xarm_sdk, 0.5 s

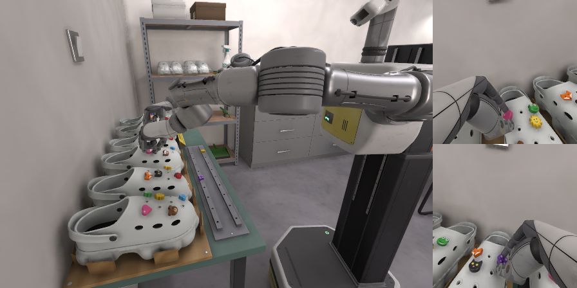R 842 -157 127, 19 46 -87, 94 16 29, 6, tips 16 36 134, 17 67 135, 7 48 68, -11 46 61. L 795 52 127, 33 -33 -88, -93 -26 -25, 7, tips 16 -35 135, 17 -68 136, 7 -48 72, -11 -45 64. Camera 586 733 430, -3 -92 -39, -100 3 -1
right.set_servo_cartesian([841.9, -157.1, 126.9, 161.6, -24.0, 107.5])
right.set_gripper_position(48)
right.move_thumb(16.1, 35.7, 133.7)
right.move_index(16.9, 67.2, 134.9)
right.move_middle(6.9, 48.2, 68.1)
right.move_ring(-10.8, 45.8, 60.6)
left.set_servo_cartesian([794.6, 51.8, 127.3, -163.9, -23.3, -80.7])
left.set_gripper_position(57)
left.move_thumb(15.9, -34.5, 134.5)
left.move_index(17.2, -67.6, 135.7)
left.move_middle(7.4, -47.6, 71.7)
left.move_ring(-10.8, -45.4, 64.3)

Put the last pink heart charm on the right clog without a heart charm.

right.set_servo_cartesian([842.0, -156.8, 127.0, 161.1, -24.0, 107.7])
right.set_gripper_position(67)
right.move_thumb(16.0, 33.6, 133.7)
right.move_index(16.9, 68.2, 134.9)
right.move_middle(6.9, 48.2, 68.0)
right.move_ring(-10.8, 45.0, 60.6)
left.set_servo_cartesian([794.8, 51.9, 127.2, -163.4, -23.2, -80.9])
left.set_gripper_position(68)
left.move_thumb(15.9, -33.5, 134.5)
left.move_index(17.2, -68.7, 135.7)
left.move_middle(7.3, -47.7, 71.9)
left.move_ring(-10.8, -45.4, 64.4)
